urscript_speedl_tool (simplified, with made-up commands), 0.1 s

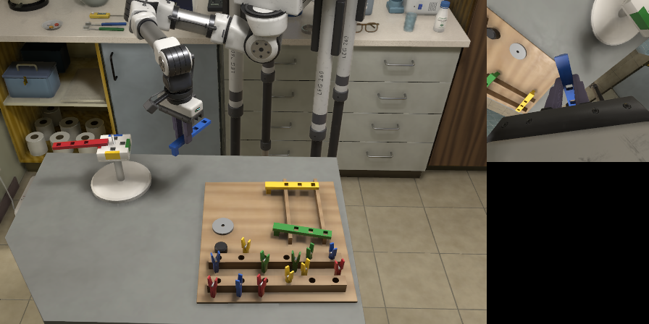R -156 834 1093, 1 100 0, -81 1 59, 20. Base. Camera 1030, 0 64 76, 100 0 0

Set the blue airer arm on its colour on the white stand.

speedl(in_tool([0.027, 0.235, -0.051, -0.06, 0.02, -0.67]), a=5)
rq_move(222)
set_base([0.000, 0.000, 0.00])
